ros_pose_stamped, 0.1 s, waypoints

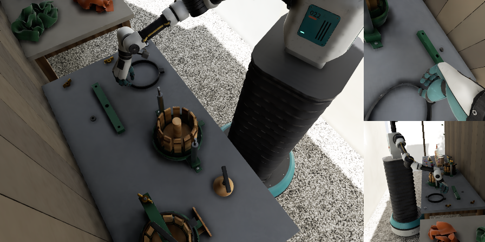R 308 -613 53, -23 -1 -97, 97 8 -23, 13, tips 15 33 124, 21 61 125, 4 61 126, -12 62 122, -27 63 110. Base. Camera 779 81 1104, -37 -31 -87, -62 78 -1
pose: {position: {x: 0.3080, y: -0.6134, z: 0.0530}, orientation: {x: -0.674, y: -0.729, z: 0.080, w: 0.083}}
gripper: {position: 0.0131}
thumb: {thumb_x: 0.0146, thumb_y: 0.0330, thumb_z: 0.1244}
index: {index_x: 0.0211, index_y: 0.0612, index_z: 0.1254}
middle: {middle_x: 0.0040, middle_y: 0.0610, middle_z: 0.1256}
ring: {ring_x: -0.0122, ring_y: 0.0617, ring_z: 0.1220}
little: {little_x: -0.0274, little_y: 0.0632, little_z: 0.1096}
base: {forward: 0.0000, left: 0.0000, turn_left: 0.000}

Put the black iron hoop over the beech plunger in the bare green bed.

pose: {position: {x: 0.3083, y: -0.6145, z: 0.0411}, orientation: {x: -0.675, y: -0.729, z: 0.080, w: 0.081}}
gripper: {position: 0.0126}
thumb: {thumb_x: 0.0146, thumb_y: 0.0327, thumb_z: 0.1245}
index: {index_x: 0.0211, index_y: 0.0614, index_z: 0.1255}
middle: {middle_x: 0.0040, middle_y: 0.0610, middle_z: 0.1241}
ring: {ring_x: -0.0122, ring_y: 0.0616, ring_z: 0.1220}
little: {little_x: -0.0273, little_y: 0.0632, little_z: 0.1096}
base: {forward: 0.0001, left: -0.0006, turn_left: 0.000}
